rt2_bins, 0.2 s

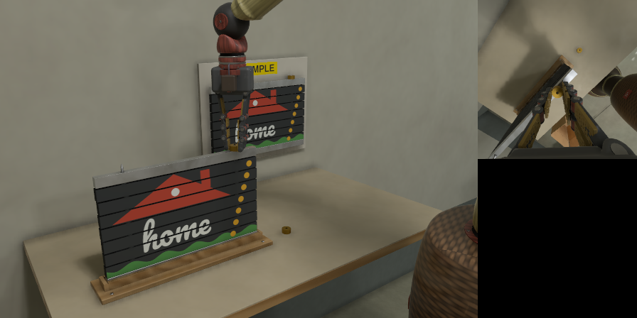R 637 37 286, 0 0 -100, -91 -42 0, 23. Base. Camera 20 820 538, 59 -76 -29, -80 -61 -2

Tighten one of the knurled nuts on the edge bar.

0 128 128 128 128 128 49 254 128 128 128
